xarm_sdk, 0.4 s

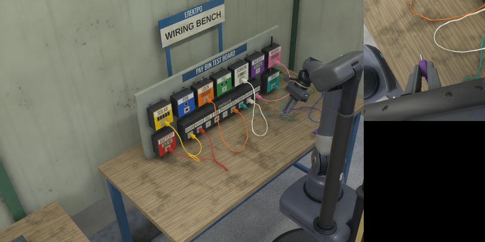R 368 -113 152, 16 47 -87, 96 -29 2, 14. Base. Camera -602 1150 1242, 67 -46 -58, -62 -78 -8
arm.set_servo_cartesian([368.0, -113.0, 152.2, 179.0, -29.7, 73.7])
arm.set_gripper_position(106)
base.move(0.0, 0.0, 0.0)

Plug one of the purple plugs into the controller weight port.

arm.set_servo_cartesian([388.5, -80.0, 176.6, 179.2, -29.9, 55.6])
arm.set_gripper_position(0)
base.move(0.1, 0.0, 0.0)
